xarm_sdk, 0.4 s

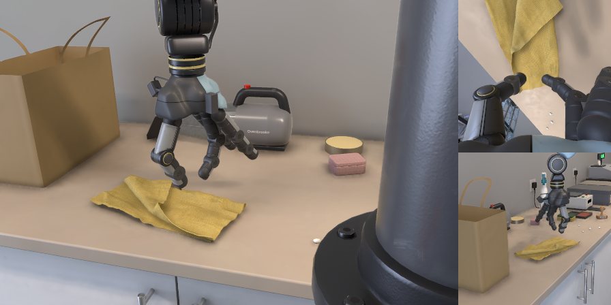R 422 611 87, -1 0 -100, 95 -33 -1, 30, tips 0 -29 175, 30 123 158, 0 25 177, -30 120 161. Camera -197 211 424, 82 43 -38, 46 -89 -3
arm.set_servo_cartesian([422.4, 611.0, 87.1, -179.3, 0.3, 71.0])
arm.set_gripper_position(167)
arm.move_thumb(0.0, -28.8, 175.1)
arm.move_index(30.3, 123.3, 158.3)
arm.move_middle(0.0, 24.5, 177.4)
arm.move_ring(-30.3, 120.4, 160.8)

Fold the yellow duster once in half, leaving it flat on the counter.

arm.set_servo_cartesian([478.1, 689.2, 82.6, -179.9, 0.2, 42.5])
arm.set_gripper_position(128)
arm.move_thumb(0.0, -27.4, 175.5)
arm.move_index(30.3, 124.7, 156.3)
arm.move_middle(0.0, 24.5, 177.8)
arm.move_ring(-30.3, 125.2, 157.1)
